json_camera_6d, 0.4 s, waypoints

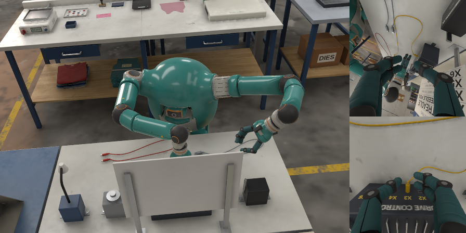R 31 252 1446, 6 77 63, 99 -14 8, 24, tips 0 -21 146, 12 20 146, -12 20 147. L 270 115 1343, -59 53 61, 22 83 -51, 24, tips 0 21 145, 12 -20 146, -12 -20 146. Base. Camera 1207, -5 -77 -64
{"right": {"position": [0.031, 0.252, 1.446], "rotation": [-0.154, -0.616, 0.772, 0.986, -0.143, 0.083], "gripper": 0.024, "thumb": [0.000, -0.021, 0.146], "index": [0.012, 0.020, 0.146], "middle": [-0.012, 0.020, 0.147]}, "left": {"position": [0.270, 0.115, 1.343], "rotation": [0.774, 0.167, 0.611, 0.223, 0.831, -0.510], "gripper": 0.024, "thumb": [0.000, 0.021, 0.145], "index": [0.012, -0.020, 0.146], "middle": [-0.012, -0.020, 0.146]}, "base": [0.000, 0.000, 0.000]}

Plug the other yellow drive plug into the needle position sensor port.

{"right": {"position": [-0.032, 0.206, 1.483], "rotation": [0.278, -0.625, 0.730, 0.959, 0.138, -0.247], "gripper": 0.024, "thumb": [0.000, -0.021, 0.146], "index": [0.012, 0.021, 0.146], "middle": [-0.012, 0.021, 0.147]}, "left": {"position": [0.270, 0.115, 1.344], "rotation": [0.774, 0.166, 0.611, 0.224, 0.831, -0.510], "gripper": 0.024, "thumb": [0.000, 0.021, 0.145], "index": [0.012, -0.019, 0.147], "middle": [-0.012, -0.019, 0.147]}, "base": [0.000, 0.000, 0.000]}
